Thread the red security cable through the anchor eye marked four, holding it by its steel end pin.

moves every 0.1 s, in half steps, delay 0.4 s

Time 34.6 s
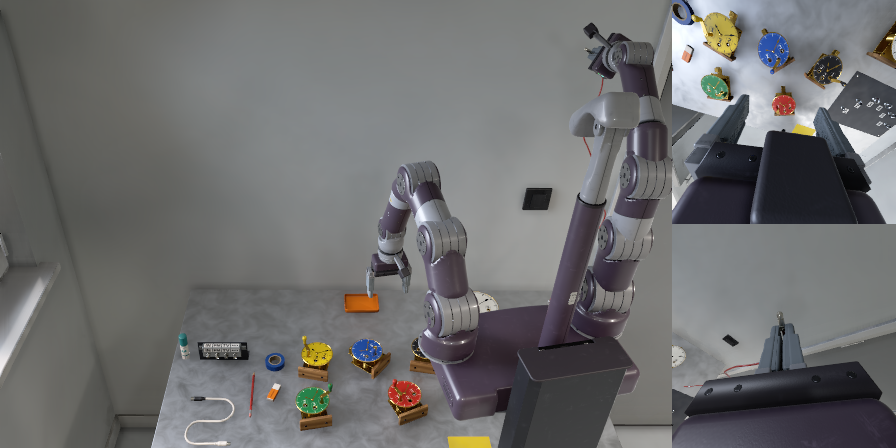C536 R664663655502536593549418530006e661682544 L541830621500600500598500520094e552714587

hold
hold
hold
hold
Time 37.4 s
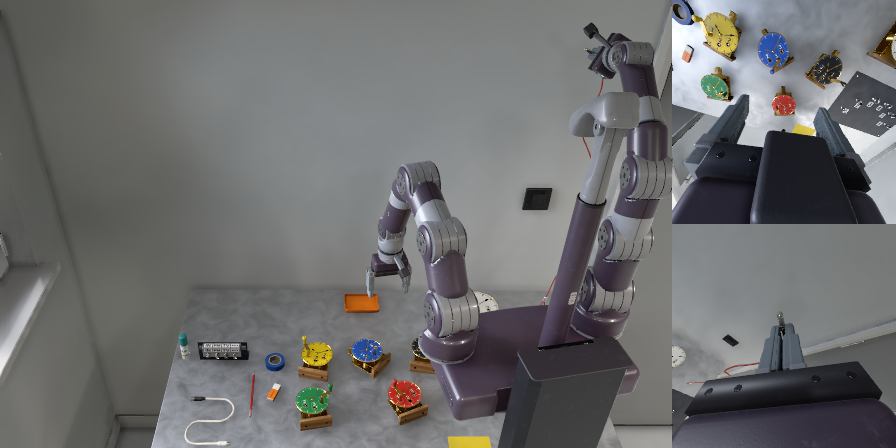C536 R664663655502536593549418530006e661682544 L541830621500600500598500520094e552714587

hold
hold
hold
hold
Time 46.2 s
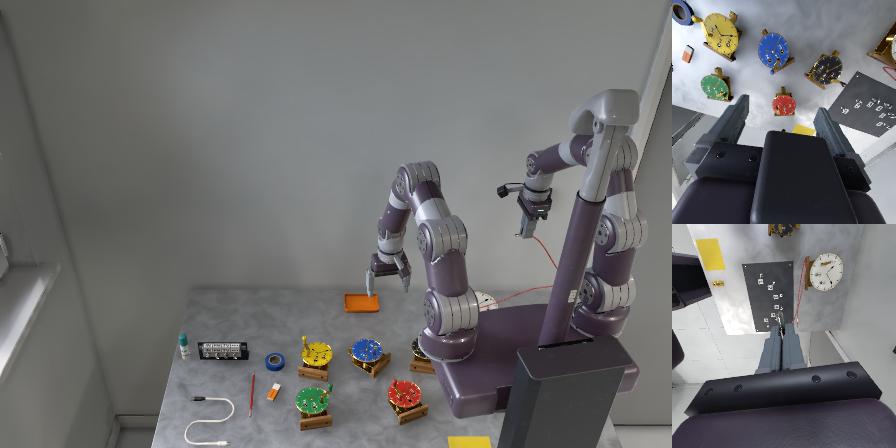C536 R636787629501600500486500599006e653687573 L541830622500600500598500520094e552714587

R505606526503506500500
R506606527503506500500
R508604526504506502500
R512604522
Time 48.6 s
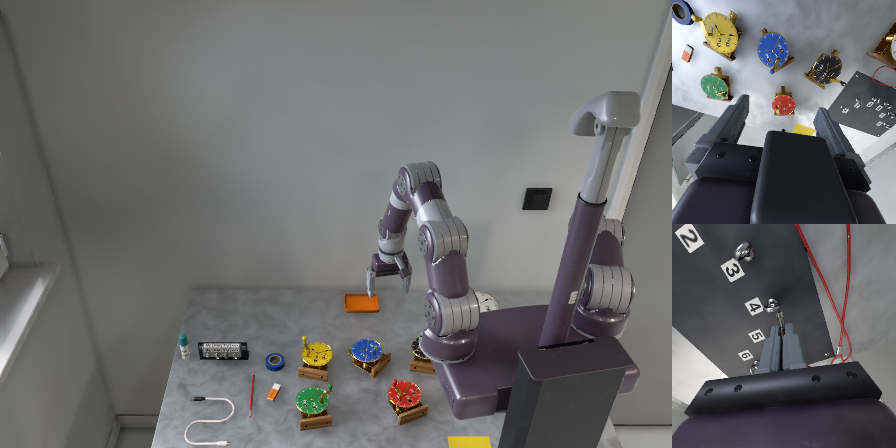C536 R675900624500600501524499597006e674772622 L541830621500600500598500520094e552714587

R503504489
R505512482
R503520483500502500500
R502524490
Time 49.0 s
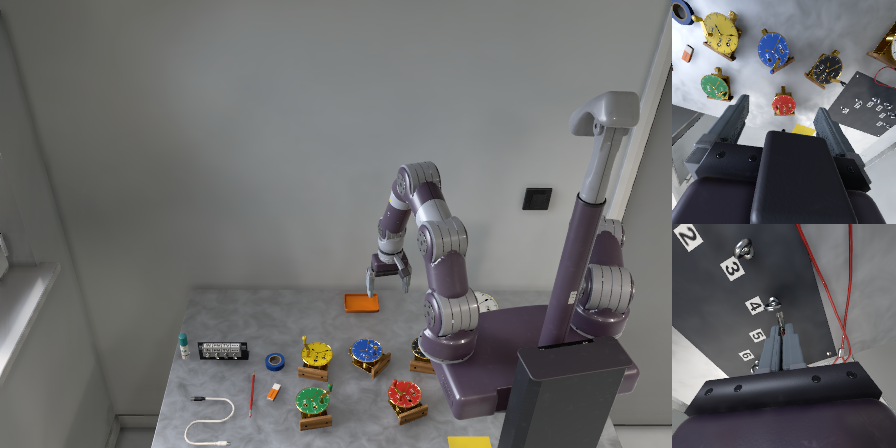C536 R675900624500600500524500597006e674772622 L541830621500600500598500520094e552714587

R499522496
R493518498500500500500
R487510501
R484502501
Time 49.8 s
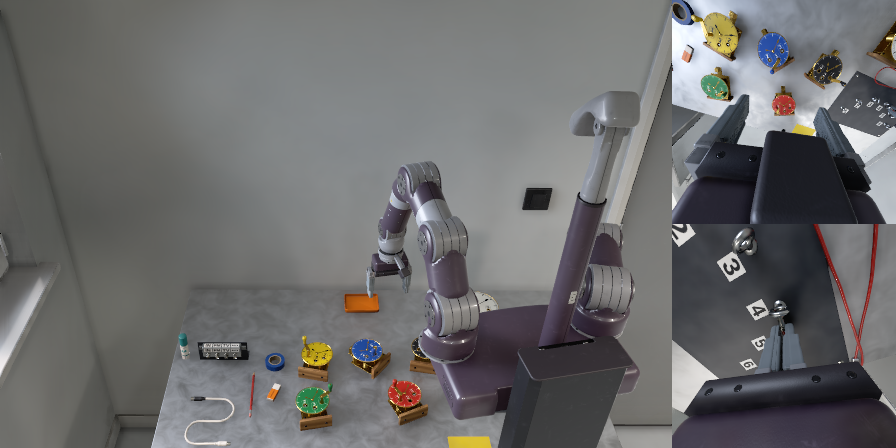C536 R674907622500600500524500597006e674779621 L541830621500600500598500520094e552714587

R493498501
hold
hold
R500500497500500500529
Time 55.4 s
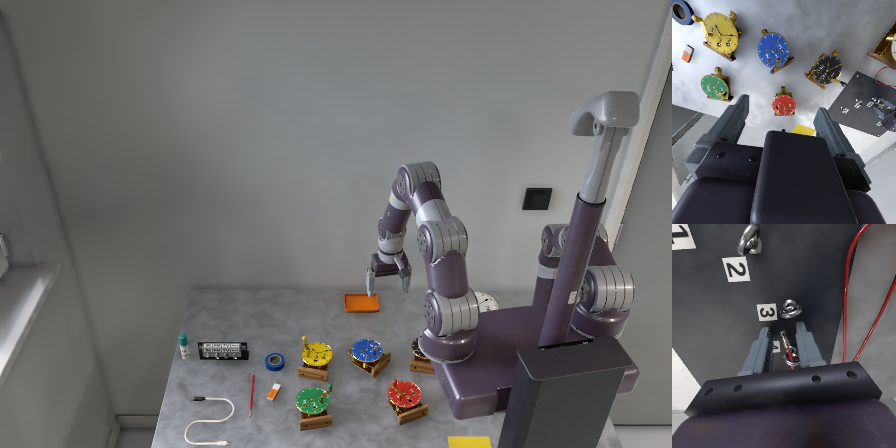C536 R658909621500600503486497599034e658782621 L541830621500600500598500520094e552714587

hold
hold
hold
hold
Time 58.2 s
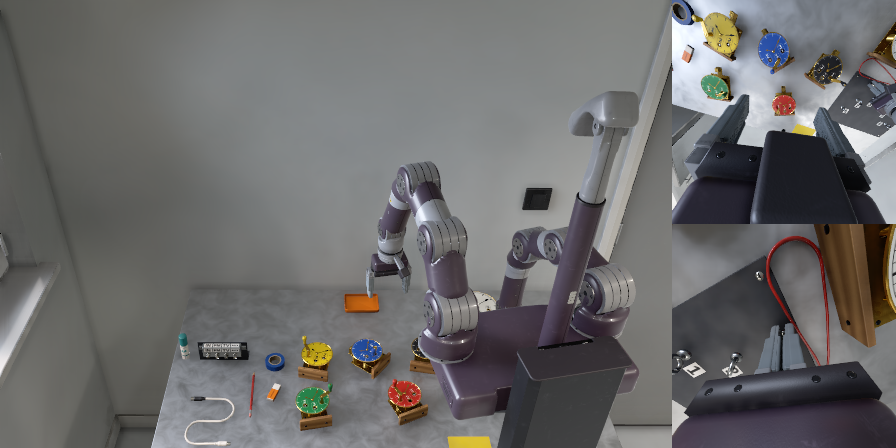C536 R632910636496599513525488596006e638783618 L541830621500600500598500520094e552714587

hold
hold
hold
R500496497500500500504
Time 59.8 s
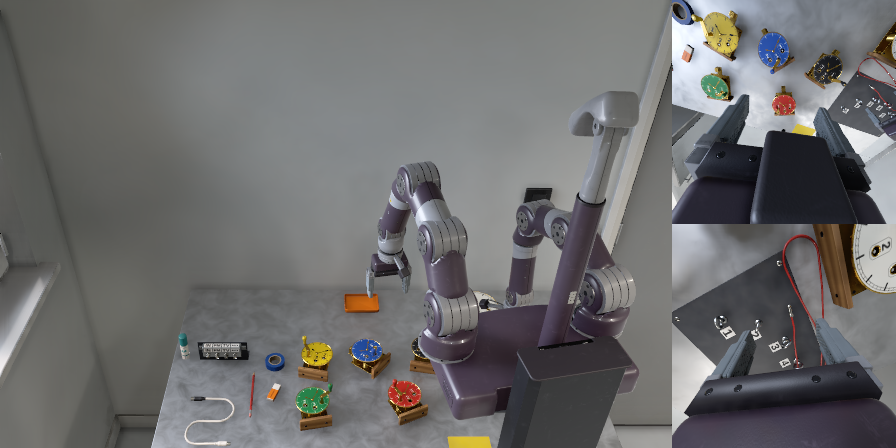C536 R635887626495599514524488596094e637761619 L541830621500600500598500520094e552714587

hold
hold
hold
hold
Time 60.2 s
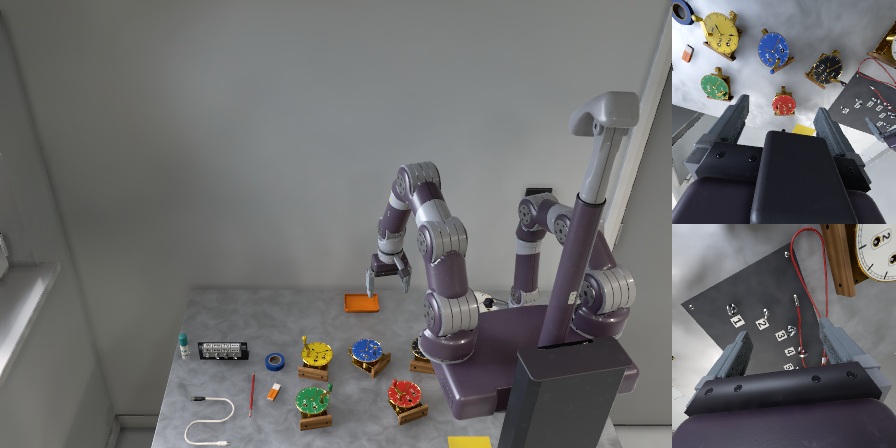C536 R637882622496599514524488596094e637755617 L541830621500600500598500520094e552714587

hold
hold
hold
hold
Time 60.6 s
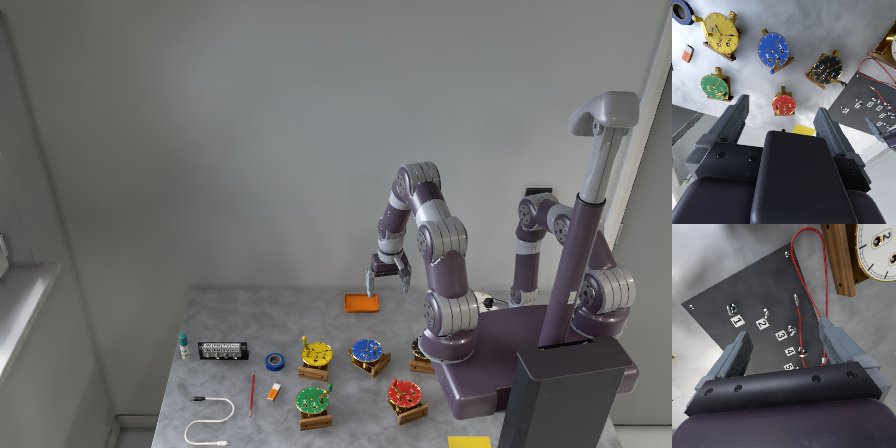C536 R637882622496599513524488596094e637755617 L541830621500600500598500520094e552714587

hold
hold
hold
hold
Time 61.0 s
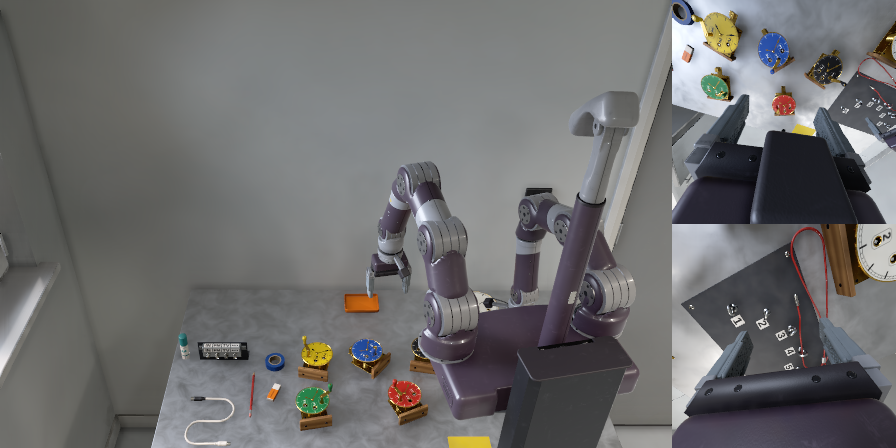C536 R637882622496599513524488596094e637755617 L541830621500600500598500520094e552714587

done
